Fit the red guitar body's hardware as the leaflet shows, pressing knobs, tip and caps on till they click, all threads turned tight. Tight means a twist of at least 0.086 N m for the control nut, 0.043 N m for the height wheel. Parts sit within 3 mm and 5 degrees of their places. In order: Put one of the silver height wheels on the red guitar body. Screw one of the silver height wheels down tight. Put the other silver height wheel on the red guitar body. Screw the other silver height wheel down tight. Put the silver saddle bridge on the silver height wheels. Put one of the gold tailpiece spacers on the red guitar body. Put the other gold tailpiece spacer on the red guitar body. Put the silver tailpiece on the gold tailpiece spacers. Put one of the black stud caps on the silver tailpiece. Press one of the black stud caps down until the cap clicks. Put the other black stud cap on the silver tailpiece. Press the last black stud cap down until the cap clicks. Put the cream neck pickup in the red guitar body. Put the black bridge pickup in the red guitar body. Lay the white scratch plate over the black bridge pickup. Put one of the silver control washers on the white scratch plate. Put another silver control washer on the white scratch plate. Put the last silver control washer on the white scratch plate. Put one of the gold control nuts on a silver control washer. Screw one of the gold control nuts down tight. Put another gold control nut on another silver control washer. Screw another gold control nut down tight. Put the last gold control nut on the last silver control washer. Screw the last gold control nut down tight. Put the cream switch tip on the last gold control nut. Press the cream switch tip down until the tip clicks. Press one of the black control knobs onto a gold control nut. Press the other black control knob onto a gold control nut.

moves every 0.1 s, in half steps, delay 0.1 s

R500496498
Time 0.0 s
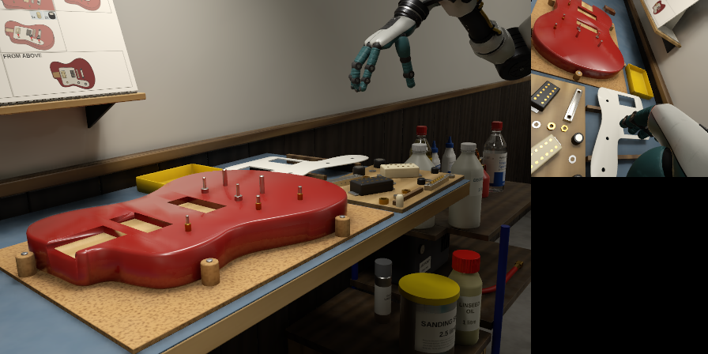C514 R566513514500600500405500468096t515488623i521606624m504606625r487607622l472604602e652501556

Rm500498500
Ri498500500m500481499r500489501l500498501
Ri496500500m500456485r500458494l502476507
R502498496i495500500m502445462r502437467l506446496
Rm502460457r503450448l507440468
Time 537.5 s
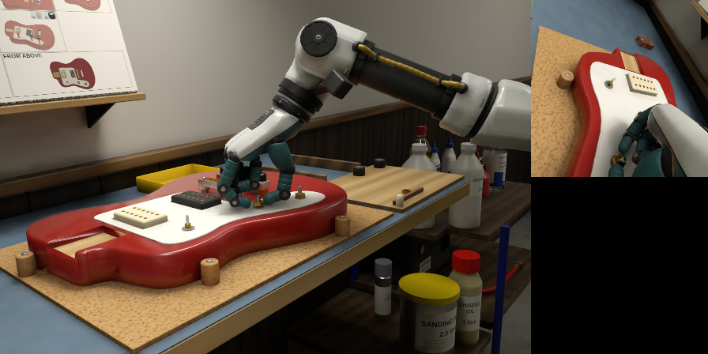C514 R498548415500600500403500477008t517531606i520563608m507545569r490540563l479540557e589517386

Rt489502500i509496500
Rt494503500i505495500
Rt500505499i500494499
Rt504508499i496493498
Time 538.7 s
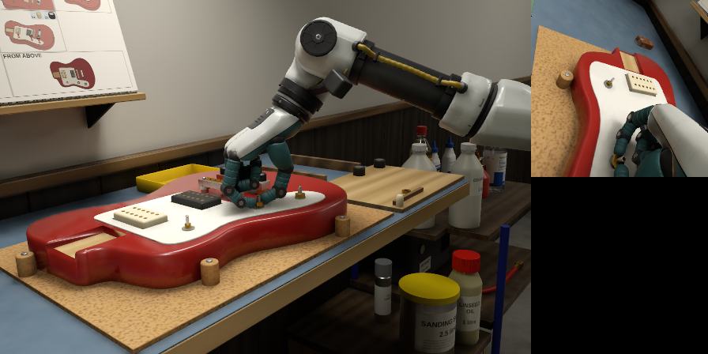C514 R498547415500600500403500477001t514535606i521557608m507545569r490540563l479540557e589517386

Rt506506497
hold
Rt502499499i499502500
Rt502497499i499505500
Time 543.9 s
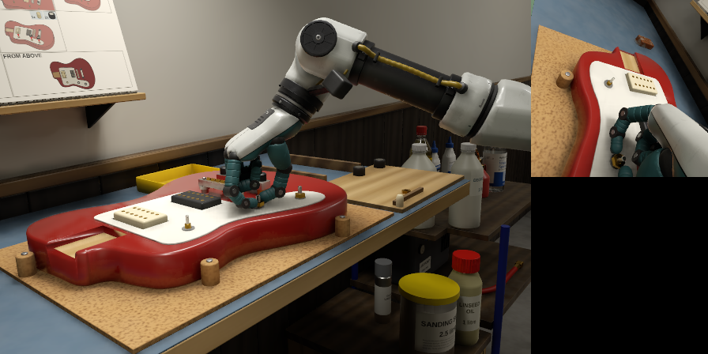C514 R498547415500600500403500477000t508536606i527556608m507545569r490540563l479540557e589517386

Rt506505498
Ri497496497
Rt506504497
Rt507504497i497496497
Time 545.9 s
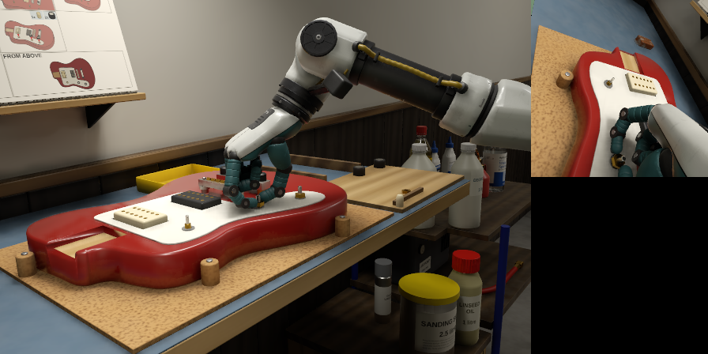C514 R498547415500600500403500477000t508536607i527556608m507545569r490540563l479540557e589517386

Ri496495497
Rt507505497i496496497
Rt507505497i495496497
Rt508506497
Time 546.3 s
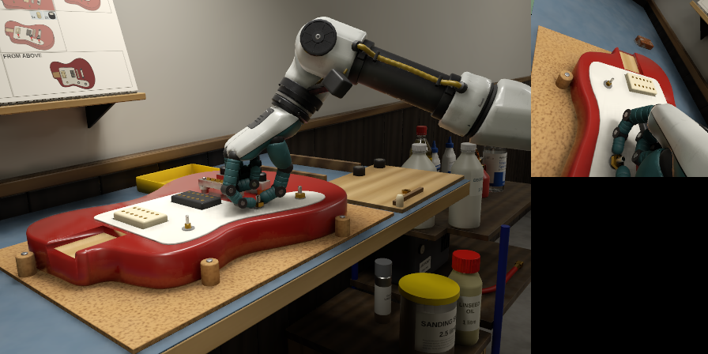C514 R498547415500600500403500477002t512534607i524558609m507545569r490540563l479540557e589517386

Ri496495497
Rt506506496
hold
Rt502500499i499500499
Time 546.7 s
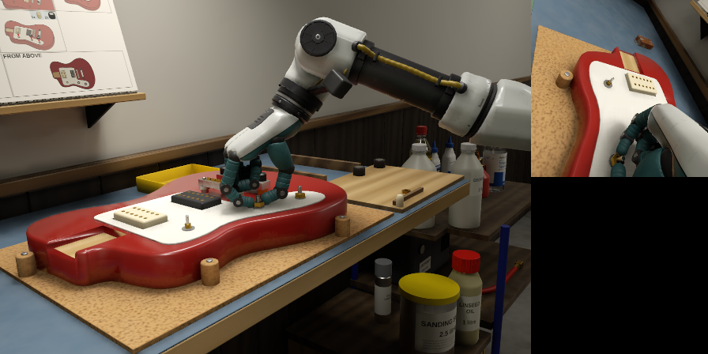C514 R498547415500600500403500477003t518534606i519558609m507545569r490540563l479540557e589517386

Rt502499499i499503499
Rt502497500i499505500
Rt499498500i501504500
Rt494499500i505501500
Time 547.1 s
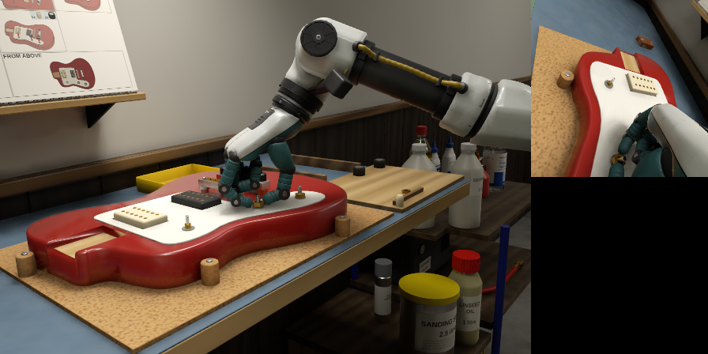C514 R498548415500600500403500477007t519532606i518562608m507545569r490540563l479540557e589517386

Rt490501500i509498500
Rt489502500i509496500
Rt494503500i505496500
Rt500505500i500494499
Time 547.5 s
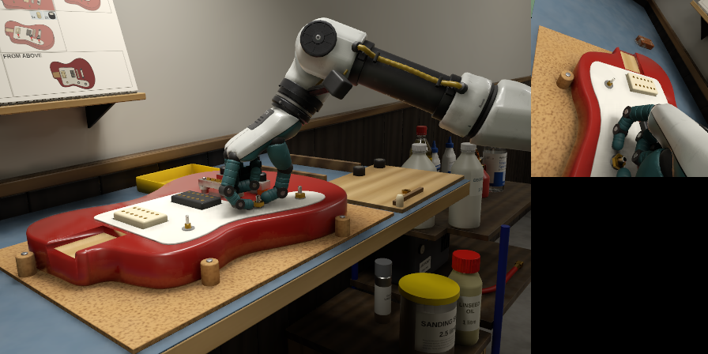C514 R498548415500600500403500477004t507533606i528559608m507545569r490540563l479540557e589517386

Rt504507499i496493498
Rt505508498i495492497
Rt506505498i497495498
Ri497495498
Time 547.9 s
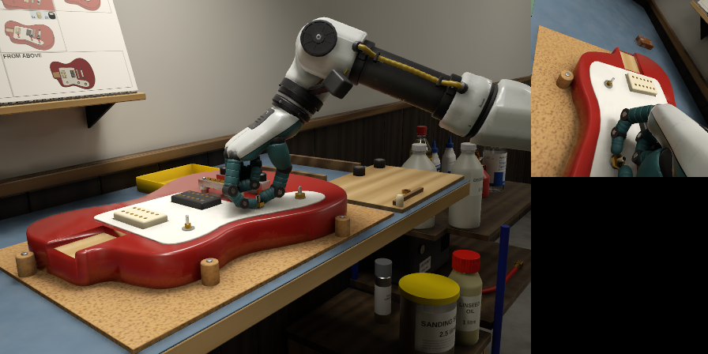C514 R498547415500600500403500477000t508536607i526556608m507545569r490540563l479540557e589517386

Rt507505497
Rt507505497i496496497
Rt507505497i495496497
Rt507506497
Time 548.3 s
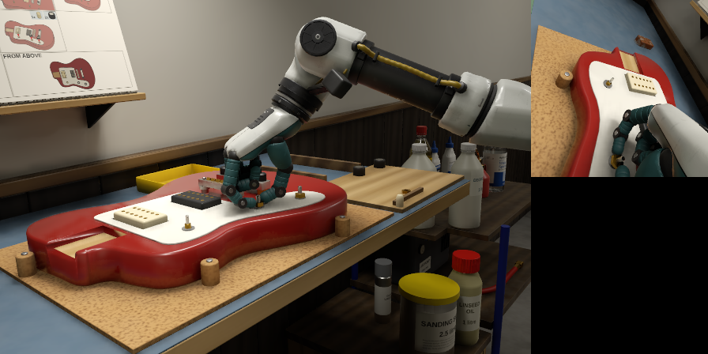C514 R498547415500600500403500477001t512535607i524557609m507545569r490540563l479540557e589517386

Rt507506497i497495497
hold
Rt505506497i499495497
Rt502499499i499502499
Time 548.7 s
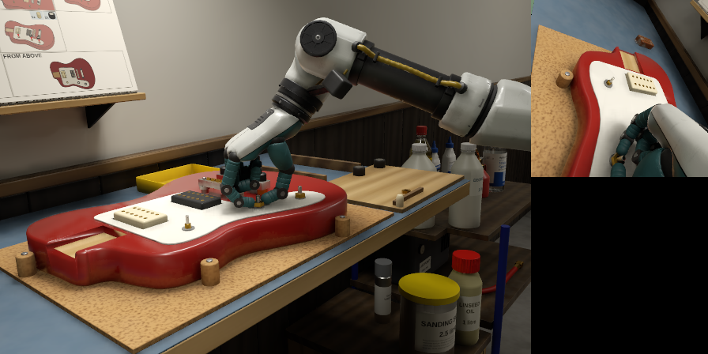C514 R498548415500600500403500477002t517534606i519558609m507545569r490540563l479540557e589517386

Rt502498499i499505499
Rt500497500
Rt497498500i504503500
Rt492500500i508500500
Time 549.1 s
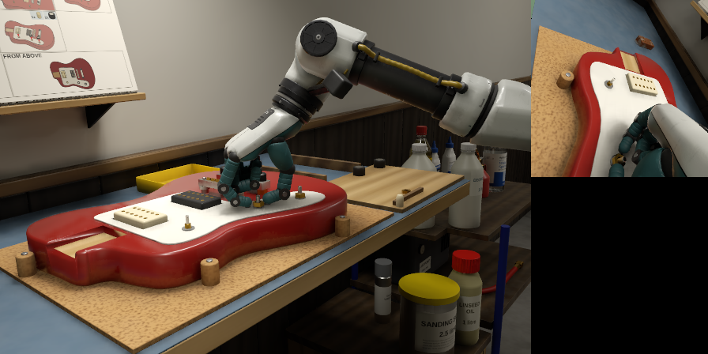C514 R498548415500600500403500477007t518532606i518562608m507545569r490540563l479540557e589517386

Rt489502500i510497500
Rt492503500i507496500
Rt497504500i502495500
Rt503506499i497493499
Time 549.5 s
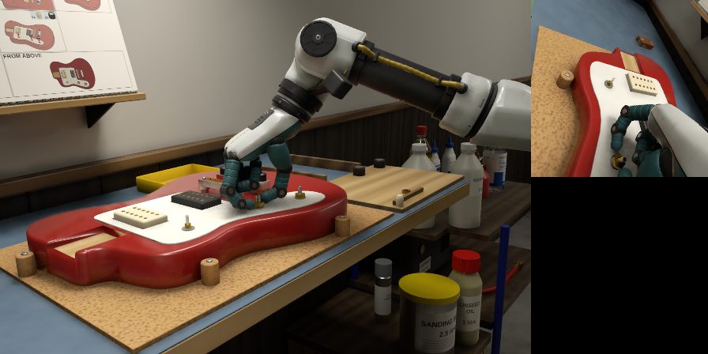C514 R498548415500600500403500477003t508534606i529559608m507545569r490540563l479540557e589517386

Rt505508499i495492498
Rt506506499
hold
Rt506505497i496495497
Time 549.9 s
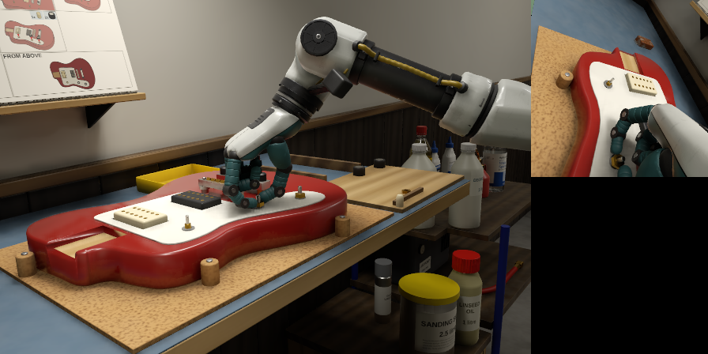C514 R498547415500600500403500477000t509536607i527556609m507545569r490540563l479540557e589517386

Rt507505497
Rt507505497i495496497
Rt508506496
Ri496496497
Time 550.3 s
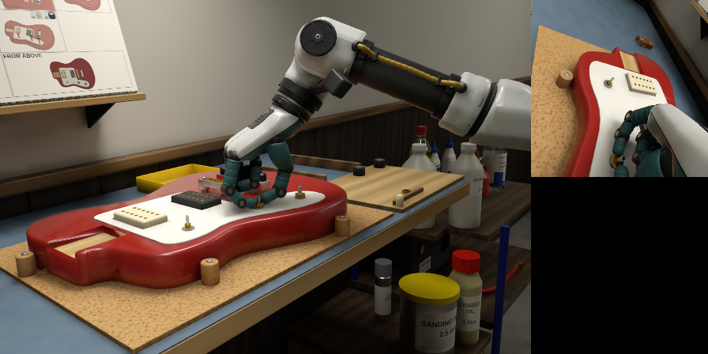C514 R498547415500600500403500477002t514534607i522557609m507545569r490540563l479540557e589517386

Rt506506497
Rt505506497
Rt502499500i499501500
Rt502498499i499504499
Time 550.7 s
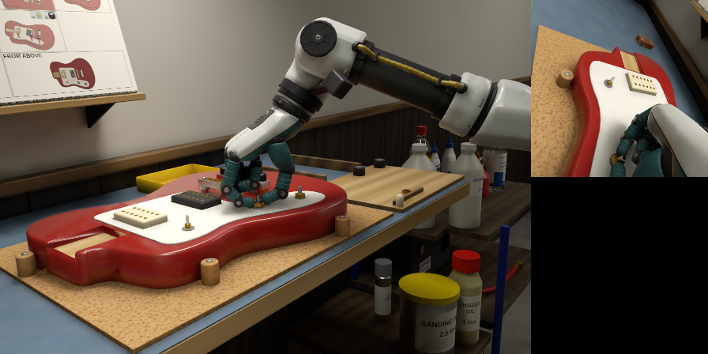C514 R498548415500600500403500477002t518534606i519558609m507545569r490540563l479540557e589517386

Rt501497499i499505499
Rt499498500i502504500
Rt493500500i506501500
Rt490502501i510497500
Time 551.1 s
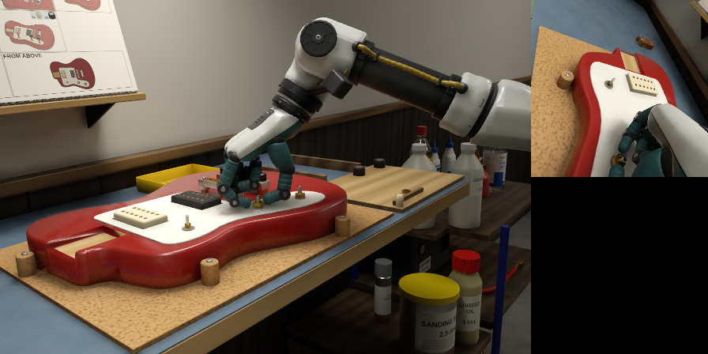C514 R498548415500600500403500477007t516532605i521563608m507545569r490540563l479540557e589517386

Rt490502500i509496500
Rt495503500i504495500
Rt501505499i499494499
Rt504508499i495492498
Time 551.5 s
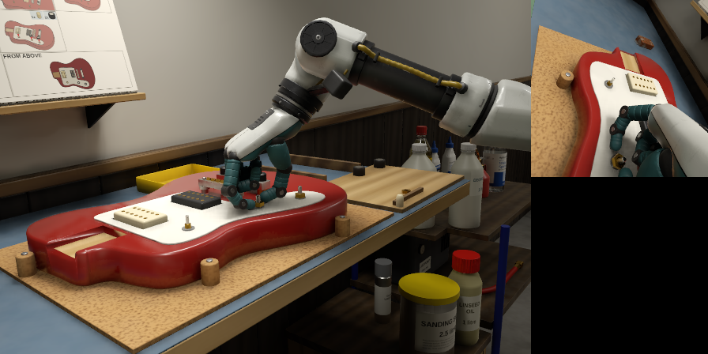C514 R498548415500600500403500477001t508535606i528557608m507545569r490540563l479540557e589517386

Rt506506499
Ri496495498
Rt506505498
Rt506504498i496496497
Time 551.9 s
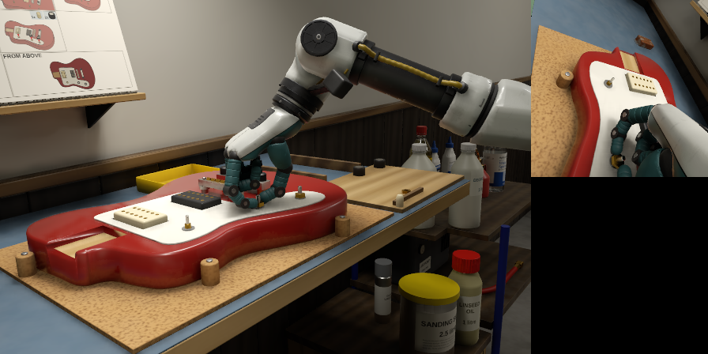C514 R498547415500600500403500477000t510536607i526556609m507545569r490540563l479540557e589517386

Rt507505497
Rt507505497i496496497
Rt507505497i497496497
Rt507506497i497496497
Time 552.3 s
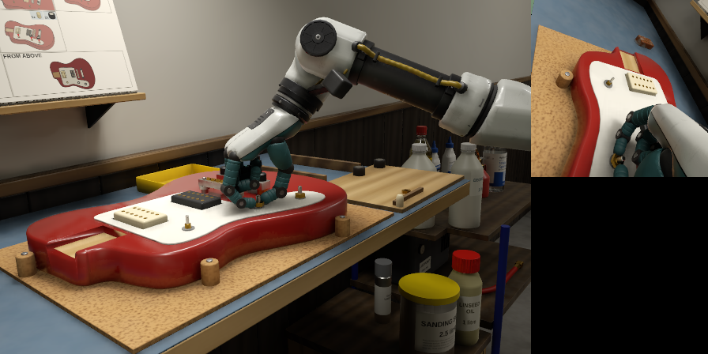C514 R498548415500600500403500477002t515534607i521557609m507545569r490540563l479540557e589517386

hold
Rt503500499i498501499
Rt502499499i499503499
Rt502497499i499505499
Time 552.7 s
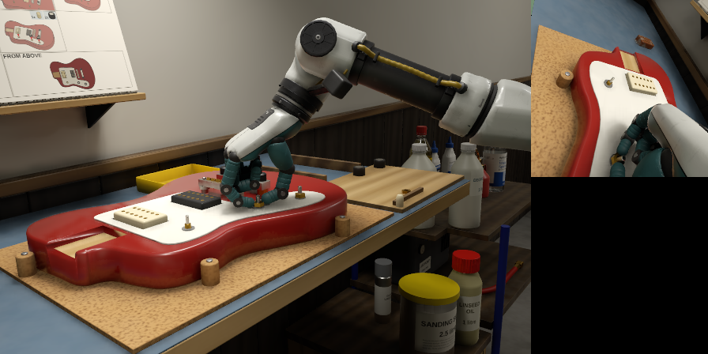C514 R498548415500600500403500477003t518534606i518559609m507545569r490540563l479540557e589517386

R500498496t500498500i501504500
Rt495499500i504502500
Rt491501500i509498500
Rt489502500i510496500
